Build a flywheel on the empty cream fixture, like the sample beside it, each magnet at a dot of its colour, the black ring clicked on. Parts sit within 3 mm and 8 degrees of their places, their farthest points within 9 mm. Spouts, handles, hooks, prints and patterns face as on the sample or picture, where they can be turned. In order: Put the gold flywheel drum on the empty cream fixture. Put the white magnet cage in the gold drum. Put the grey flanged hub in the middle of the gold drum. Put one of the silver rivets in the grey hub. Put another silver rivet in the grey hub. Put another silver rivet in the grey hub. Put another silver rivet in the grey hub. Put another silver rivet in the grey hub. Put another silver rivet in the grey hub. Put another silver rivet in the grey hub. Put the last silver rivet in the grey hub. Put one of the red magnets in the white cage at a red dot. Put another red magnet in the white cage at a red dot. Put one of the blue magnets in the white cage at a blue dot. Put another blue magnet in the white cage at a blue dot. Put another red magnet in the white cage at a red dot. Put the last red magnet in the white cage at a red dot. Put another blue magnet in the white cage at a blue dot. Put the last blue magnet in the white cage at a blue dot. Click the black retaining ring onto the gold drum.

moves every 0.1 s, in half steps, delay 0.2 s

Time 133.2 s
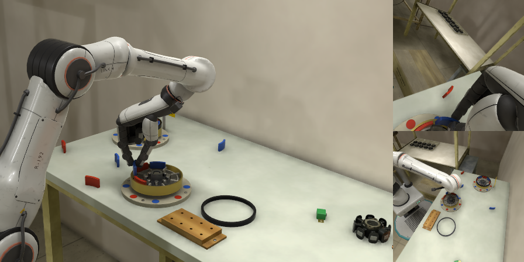C522 R466654573492600501403492522000t522555676i523577678m509564589r486561579l469560572e440569492

R499508499
R499508499
R497508497
R497508497
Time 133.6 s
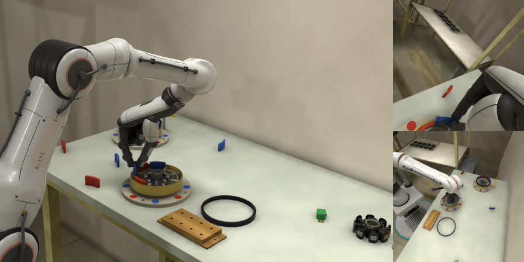C522 R466655573491600498404492527000t522555676i523577678m509564589r486561579l469560572e441570492

R499508499
R500506497
R500506497
R497504497
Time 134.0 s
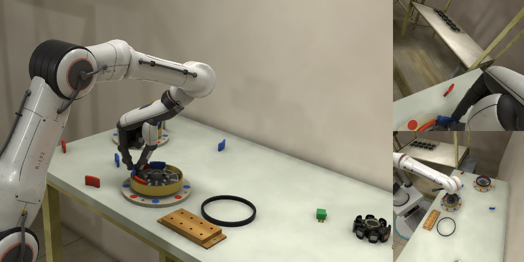C522 R465657573491600498404492526000t522555676i523577678m509564589r486561579l469560572e441570492

hold
R500498497
hold
hold
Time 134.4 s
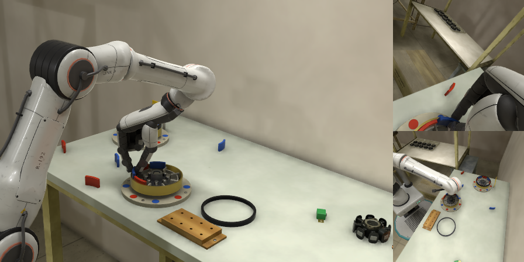C522 R465659573491600498404492526000t522555676i523577678m509564589r486561579l469560572e441570493

Rt500507498i501493497
R499498499500498500500t500502499i500498499
Rt500499500i500501500
Rt500499500i500501500
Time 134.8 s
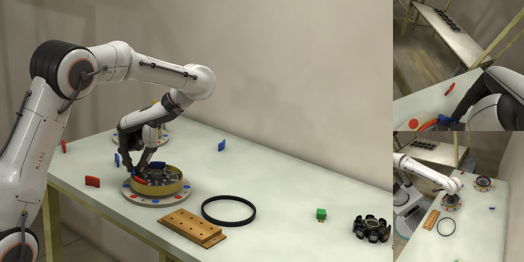C522 R465659573491600498404492526000t522554676i523577678m509564589r486561579l469560572e441570493

Rt500498500i500502500
R500496497t500498500i499503500
R500484497t500497500i499504500
R496470498i499504500m500500503r500499502l500499502
